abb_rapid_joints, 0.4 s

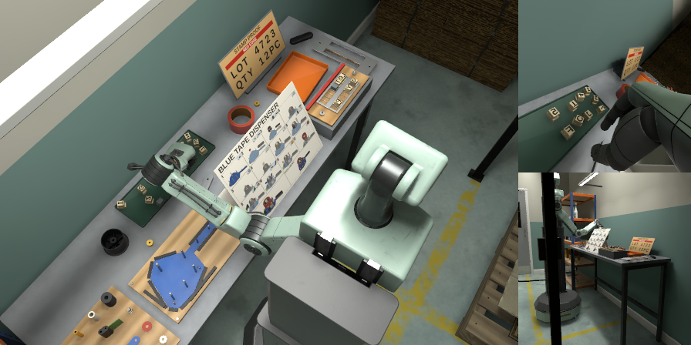R joints -98 35 88 -41 -109 65, 116 630 982, 2 5 -100, 96 27 3, 15, tips 19 32 149, 20 80 150, 8 52 90, -13 48 79. Torso joints 651. Base. Camera -364 -37 2296, 40 29 -87, 55 -83 -2
MoveAbsJ [-98.2,34.9,87.8,-40.8,-108.7,65.1], vmax, fine, tool0;
g_MoveTo 14.7;
Set_thumb [19.3,32.3,148.8];
Set_index [20.4,79.9,150.1];
Set_middle [8.4,52.4,89.8];
Set_ring [-13.3,48.1,79.4];
Set_torso [650.6];
Set_base [0.0,0.0,0.0];

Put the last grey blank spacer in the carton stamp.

MoveAbsJ [-104.9,43.4,66.0,-41.0,-113.7,89.6], vmax, fine, tool0;
Set_thumb [19.5,32.3,148.9];
Set_index [19.9,79.4,150.0];
Set_middle [8.3,52.5,90.0];
Set_ring [-13.3,48.1,79.5];
Set_base [-0.1,0.0,0.0];
